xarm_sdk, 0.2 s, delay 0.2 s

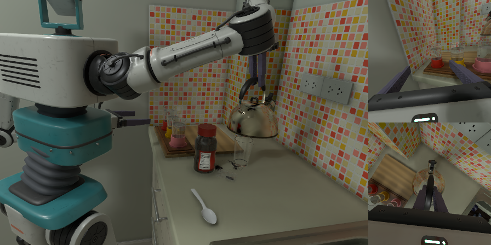R 488 -469 313, 23 -9 -97, -37 -93 0, 21. L 436 26 98, 92 -36 -13, -37 -93 -1, 128. Base. Camera -403 -654 437, 84 45 -32, 48 -87 5
right.set_servo_cartesian([488.4, -468.9, 313.3, -179.8, -14.4, -21.9])
right.set_gripper_position(138)
left.set_servo_cartesian([436.5, 25.8, 98.5, -177.4, -82.8, -24.0])
left.set_gripper_position(850)
base.move(0.0, 0.0, 0.0)

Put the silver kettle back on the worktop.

right.set_servo_cartesian([473.6, -494.3, 317.3, -179.7, -14.8, -38.7])
right.set_gripper_position(0)
left.set_servo_cartesian([436.0, 26.3, 98.8, -177.6, -82.8, -23.8])
base.move(-0.2, 0.0, 0.0)
